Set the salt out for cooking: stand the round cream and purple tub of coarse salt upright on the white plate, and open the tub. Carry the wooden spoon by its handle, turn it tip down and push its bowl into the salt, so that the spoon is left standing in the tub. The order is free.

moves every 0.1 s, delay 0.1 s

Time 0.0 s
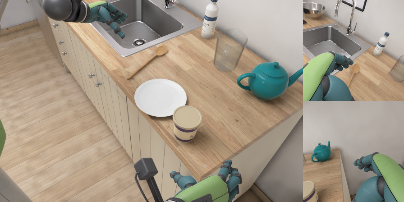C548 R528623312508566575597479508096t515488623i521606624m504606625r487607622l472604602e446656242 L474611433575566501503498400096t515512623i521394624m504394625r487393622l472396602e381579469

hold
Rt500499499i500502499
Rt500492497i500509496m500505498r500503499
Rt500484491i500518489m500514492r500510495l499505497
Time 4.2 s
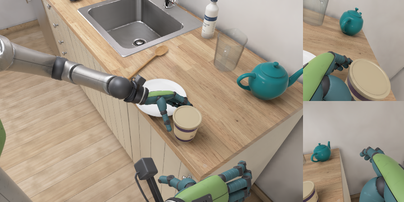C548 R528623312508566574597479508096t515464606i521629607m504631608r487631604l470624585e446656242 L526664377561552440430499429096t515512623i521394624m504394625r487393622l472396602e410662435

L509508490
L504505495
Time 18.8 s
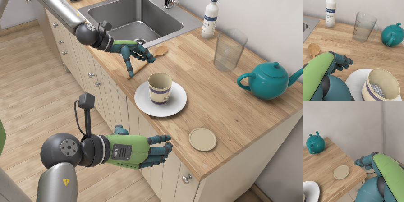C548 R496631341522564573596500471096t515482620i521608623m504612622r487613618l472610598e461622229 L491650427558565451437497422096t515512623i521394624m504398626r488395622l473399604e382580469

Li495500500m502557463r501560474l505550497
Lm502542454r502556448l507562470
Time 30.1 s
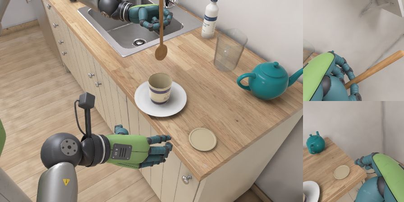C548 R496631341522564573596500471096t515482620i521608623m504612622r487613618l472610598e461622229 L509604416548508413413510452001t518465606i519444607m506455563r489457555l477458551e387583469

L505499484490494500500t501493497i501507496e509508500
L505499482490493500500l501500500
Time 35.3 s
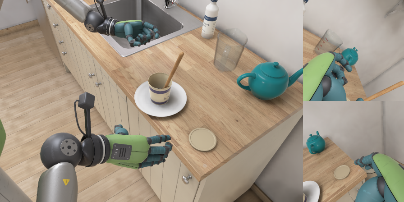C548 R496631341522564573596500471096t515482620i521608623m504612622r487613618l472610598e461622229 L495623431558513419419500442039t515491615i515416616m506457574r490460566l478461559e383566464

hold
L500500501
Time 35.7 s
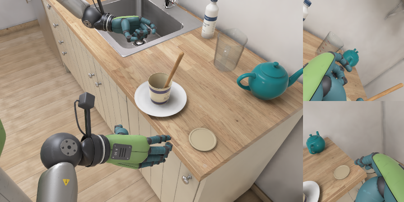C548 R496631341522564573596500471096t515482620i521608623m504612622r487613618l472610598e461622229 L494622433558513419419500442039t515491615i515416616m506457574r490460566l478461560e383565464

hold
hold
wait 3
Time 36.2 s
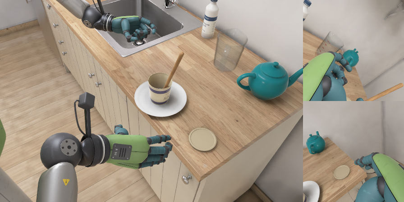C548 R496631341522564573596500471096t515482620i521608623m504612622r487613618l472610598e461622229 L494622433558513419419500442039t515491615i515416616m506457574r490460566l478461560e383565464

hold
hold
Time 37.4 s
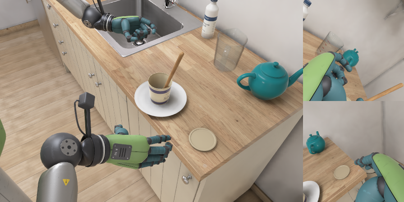C548 R496631341522564573596500471096t515482620i521608623m504612622r487613618l472610598e461622229 L494622433558513419419500442039t515491615i515416616m506457574r490460566l478461560e383565464

done
